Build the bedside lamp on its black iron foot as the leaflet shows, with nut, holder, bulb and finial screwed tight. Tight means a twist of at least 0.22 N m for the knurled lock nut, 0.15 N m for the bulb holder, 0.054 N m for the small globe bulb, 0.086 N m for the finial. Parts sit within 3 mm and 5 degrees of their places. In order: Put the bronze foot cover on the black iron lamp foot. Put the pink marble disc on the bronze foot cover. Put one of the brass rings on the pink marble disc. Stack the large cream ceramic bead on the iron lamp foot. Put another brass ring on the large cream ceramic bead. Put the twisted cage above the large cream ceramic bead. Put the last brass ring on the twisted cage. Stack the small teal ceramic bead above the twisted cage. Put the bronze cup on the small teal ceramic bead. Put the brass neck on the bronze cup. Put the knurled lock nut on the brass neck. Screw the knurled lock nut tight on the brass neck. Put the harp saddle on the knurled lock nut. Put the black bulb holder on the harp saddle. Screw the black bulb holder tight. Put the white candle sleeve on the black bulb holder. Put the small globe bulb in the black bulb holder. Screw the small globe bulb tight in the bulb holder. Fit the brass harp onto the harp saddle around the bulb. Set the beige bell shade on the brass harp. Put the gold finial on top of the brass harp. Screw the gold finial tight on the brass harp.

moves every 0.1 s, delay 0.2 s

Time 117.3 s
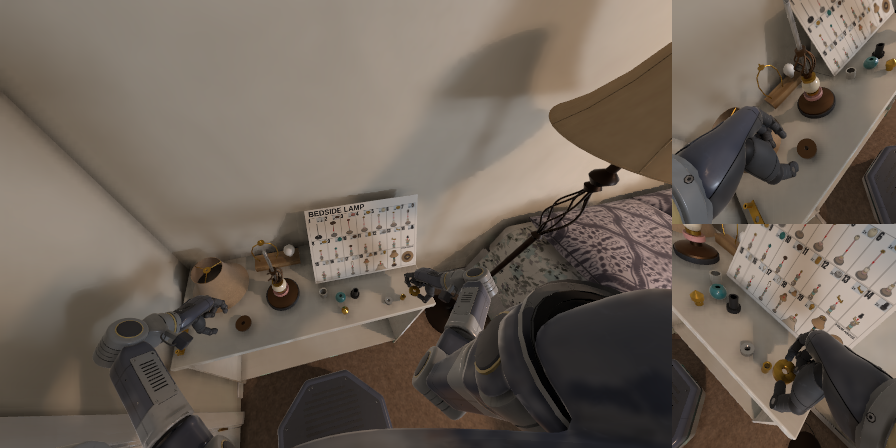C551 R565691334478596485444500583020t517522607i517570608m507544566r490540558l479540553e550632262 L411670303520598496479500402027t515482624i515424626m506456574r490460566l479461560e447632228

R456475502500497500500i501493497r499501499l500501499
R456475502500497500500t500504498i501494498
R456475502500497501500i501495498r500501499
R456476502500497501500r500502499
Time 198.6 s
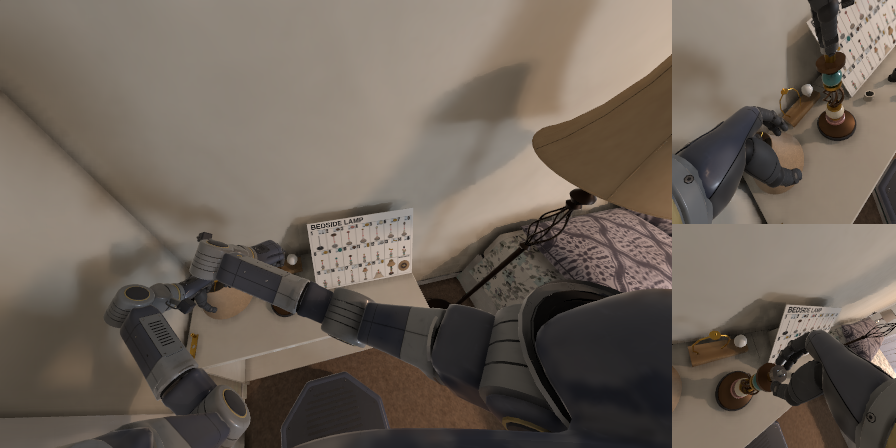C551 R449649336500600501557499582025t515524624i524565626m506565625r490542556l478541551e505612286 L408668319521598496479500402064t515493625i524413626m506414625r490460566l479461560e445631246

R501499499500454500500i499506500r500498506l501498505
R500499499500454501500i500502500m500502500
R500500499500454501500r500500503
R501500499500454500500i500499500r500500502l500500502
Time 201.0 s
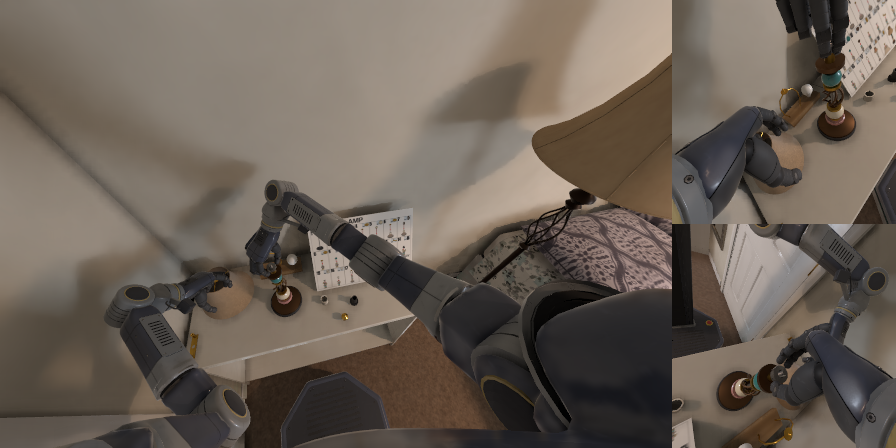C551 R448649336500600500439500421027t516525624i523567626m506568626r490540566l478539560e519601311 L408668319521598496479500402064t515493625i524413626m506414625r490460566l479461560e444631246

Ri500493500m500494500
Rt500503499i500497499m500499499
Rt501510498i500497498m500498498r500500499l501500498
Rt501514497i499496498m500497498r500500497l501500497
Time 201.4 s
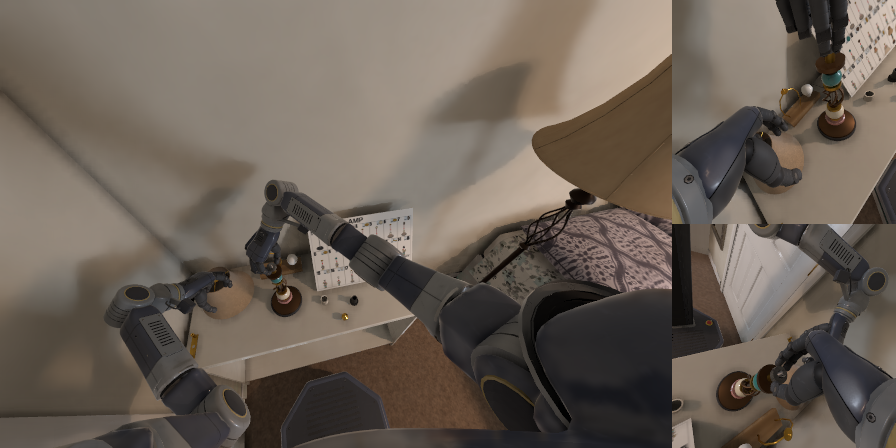C551 R448649336500600500439500421023t515524625i524562626m506563626r490540566l478539560e519601311 L408668319521598496479500402064t515493625i524413626m506414625r490460566l479461560e444631246

Rt501514497i499495498m500495498
Rt501512497i499494498r500500497l501500497
Ri499493498m500494498r500500497
Rl500500498
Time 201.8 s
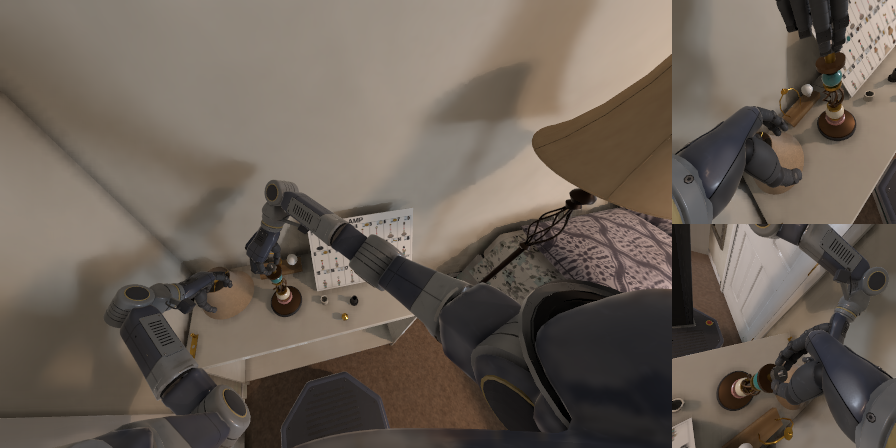C551 R448650336500600500439500421021t516527624i524562626m506564625r490540563l479539557e519601310 L408668319521598496479500402064t515493625i524413626m506414625r490460566l479461560e444631245

Rr500500497l500500498
hold
Rr500501497l500501498
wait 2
R501499498500503500500r499501499l500501498
R501499499500519500500
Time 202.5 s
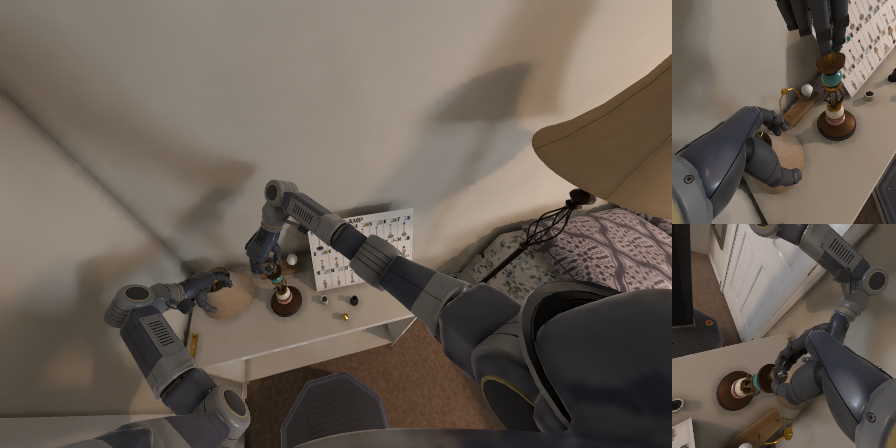C551 R448650336500600500439500421021t516527624i524562626m506563625r491541558l479540553e520601310 L408668319521598496479500402064t515493625i524413626m506414625r490460566l479461560e444631245

R501500499501536500500
R501499499501544500500r500501499l500501499
R502499499500546500500
R501500499500546500500
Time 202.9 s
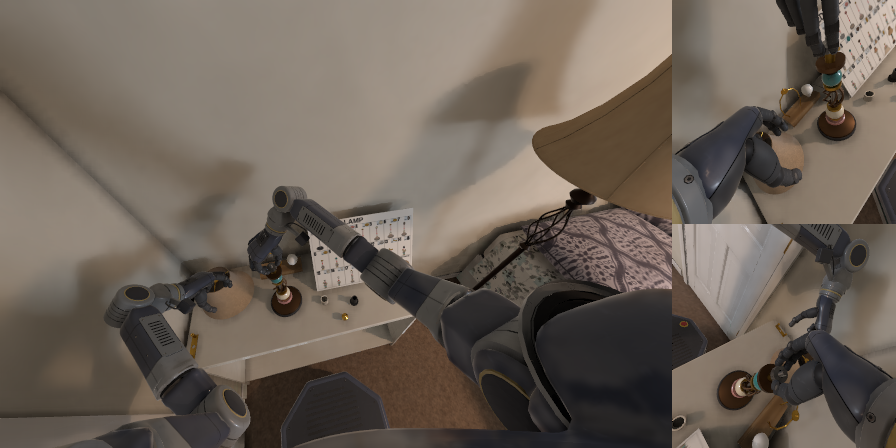C551 R448650336500600500419501441021t515527624i524562625m506563625r490541557l478541551e526608306 L408668319521598496479500402064t515493625i524413626m506414625r490460566l479461560e444631245

R501500500500546500500
R502500499500546500500
R502500499501546500500
R502500499500546500500t504511498r500501499
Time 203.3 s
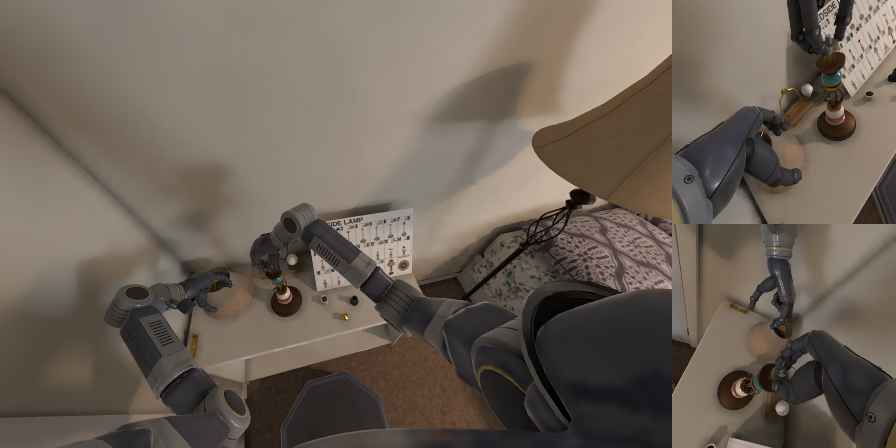C551 R448650336500600500401500516021t514527624i524562626m506564626r490542556l478542551e534621294 L408668319521598496479500402064t515493625i524413626m506414625r490460566l479461560e444631246

R502500499500546500500
R502500499500546499500
R502500499500546499500
R502500499500546499500
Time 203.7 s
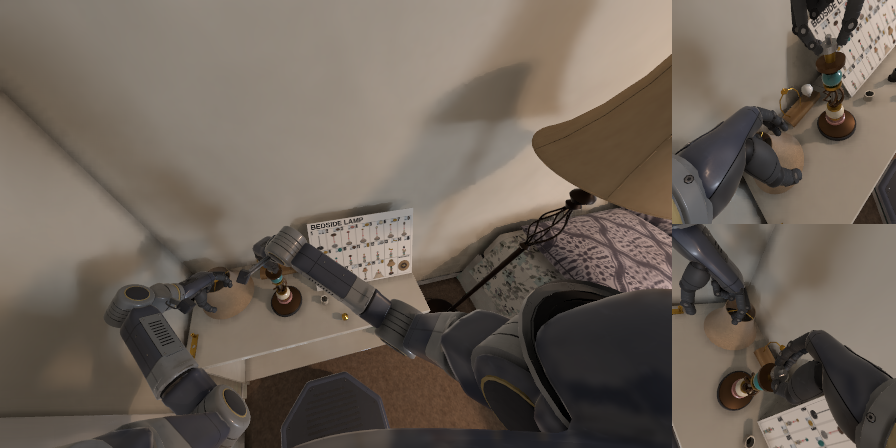C551 R448650336499600500435500576020t516528624i525563626m506564626r490543556l478542551e533625285 L408668319521598496479500402064t515493625i524413626m506414625r490460566l479461560e444631246

R502500499500546499500
R502500499500546499500
R502499499500546499500
R502499498500546499500
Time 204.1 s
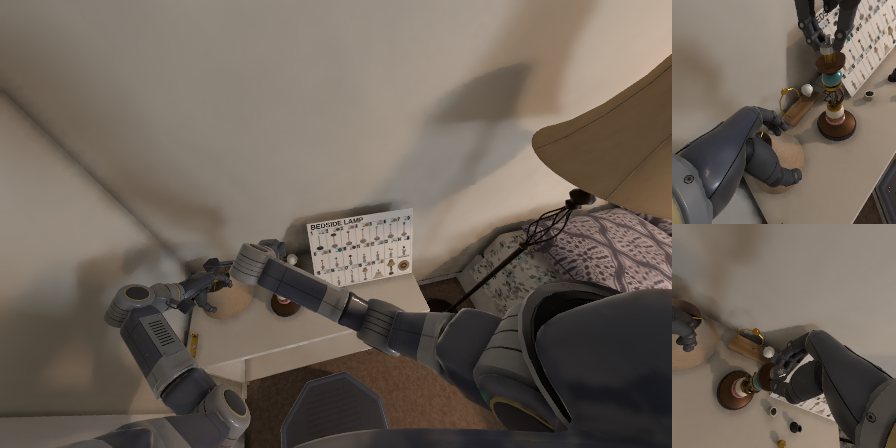C551 R448650337499600500499500600020t517528624i525563626m506564626r490543556l478542551e523622285 L408668320521598496479500402064t515493625i524413626m506414625r490460566l479461560e444631246

R502499498500543500500
R502499498500526500500t500511497
R502499498500509500500
hold
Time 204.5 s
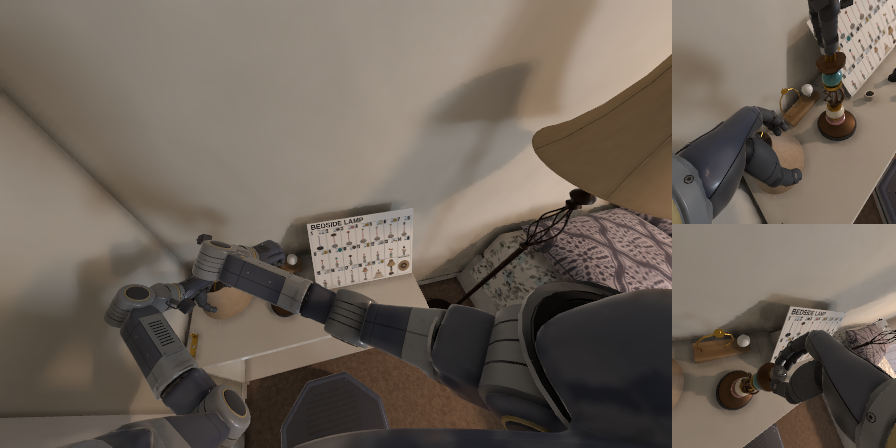C551 R448650336500600500555500583020t517527624i525563626m506563626r490543556l478542551e506613286 L408668320521598496479500402064t515493625i524413626m506414625r490460566l479461560e445631246

hold
R502499498500499500500t500508498i498494498m500496498
Rt500503499i499498499m500498499
Rt500499500i500501500m500501500
R502499499500497500500t500498500i500502500m500502500
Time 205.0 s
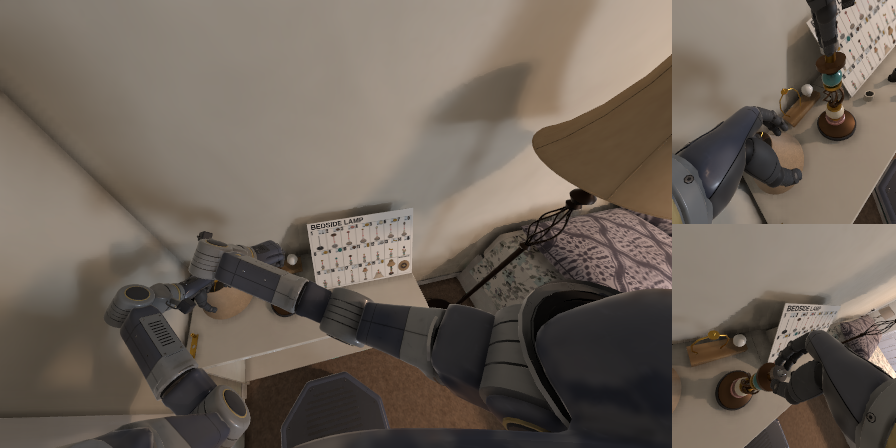C551 R449650336500600500562500578021t517527624i525563626m506563626r490543556l478542551e504611286 L408668319521598496479500402064t515493625i524413626m506414625r490460566l479461560e445631245

R501499499500480500500t500497500i500503500m500503500e518511503
R501500499500463501500t500496500i500504500m500505500
R501500499500455501500t499495500i500507500m500507500r500498504l500499504
R501499500500454500500t498498500m500505500r500499503l500499503
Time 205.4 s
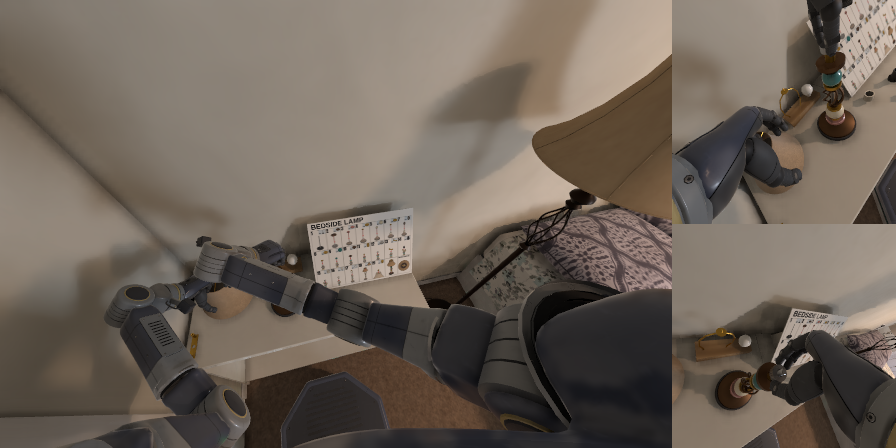C551 R449650336501600500552500586025t517525624i525565626m507566626r490543556l478542551e508613287 L408668319521598496479501402064t515493625i524413626m506414625r490460566l479461560e445631246

R501499499500454500500i499503500r500498507l501498506
R500500499500454501500r500499504l500499503
R500500499500455501500
R501499499500455500500r500500502l500500502
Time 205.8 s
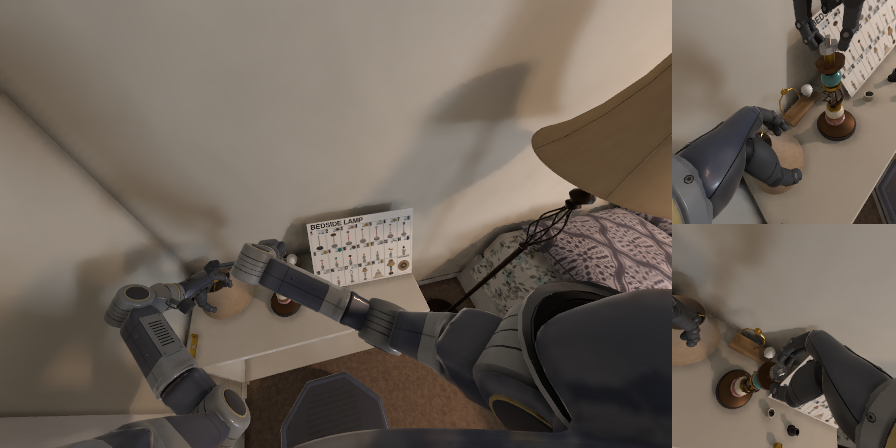C551 R448650336501600500476500597035t516522624i524572626m507572626r490541561l478540555e523622285 L408668320521598496479500402064t515493625i524413626m506414625r490460566l479461560e444631246

R501499499500454500500
R501500499500454501500r500500502
R501499500499454501500r500500502l501500502
R501499500499454500500r500500502
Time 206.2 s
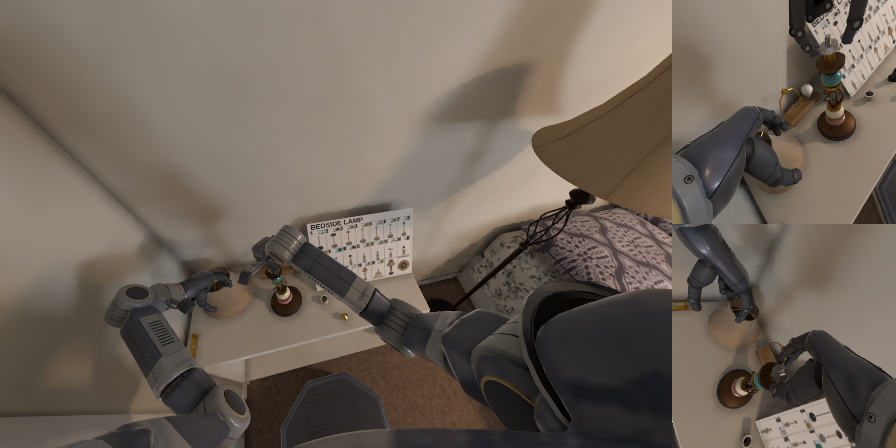C551 R448650336501600500420500559035t515522624i524572626m507572626r490540564l478540558e533625285 L408668320521598496479501402064t515493625i524413626m506414625r490460566l479461560e444631246

R501499500500455500500
R501500499499455500500
R501499498499454500500
R501499499499454501500
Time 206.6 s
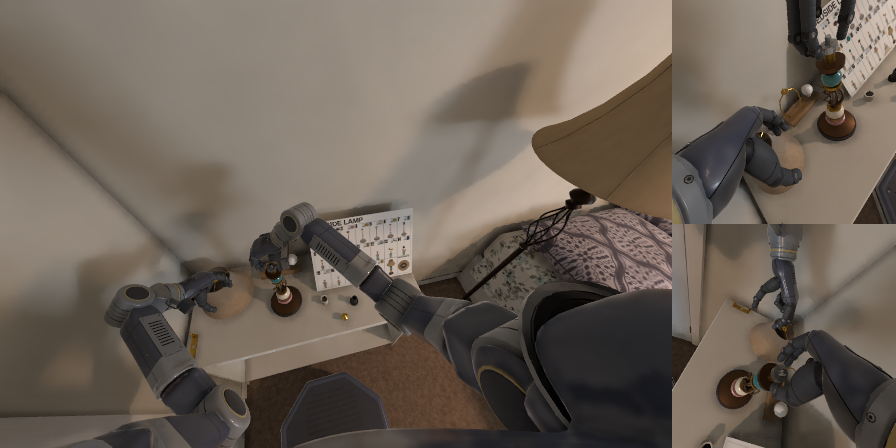C551 R448650336501600501400501495035t515522624i524572626m507572626r490540566l479540559e534620295 L408668320521598496479500402064t515493625i524413626m506414625r490460566l479461560e444631246

R501499499499454501500
R502498499500457500500
R501498499500474500500
R501498498500491500500
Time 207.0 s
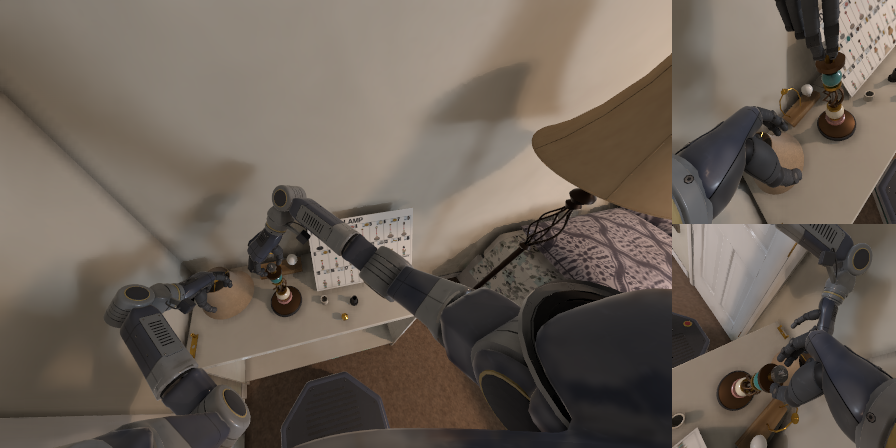C551 R448650336500600500427500432035t515522624i524572626m507572626r490540566l479540559e525607307 L408668319521598496479500402064t515493625i524413626m506414625r490460566l479461560e444631246

hold
hold
hold
hold
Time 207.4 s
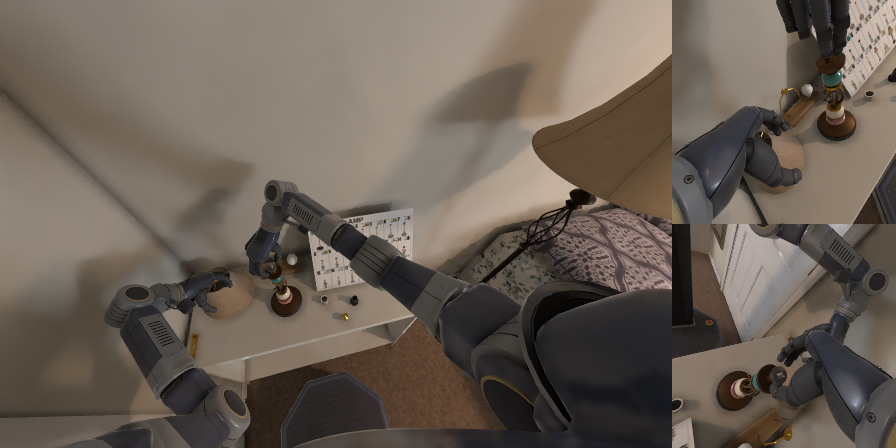C551 R448649336500600500439500421035t515522624i524572626m507572626r490540566l479540559e520601310 L408668319521598496479501402064t515493625i524413626m506414625r490460566l479461560e444631246

R501501500
hold
hold
R501499499
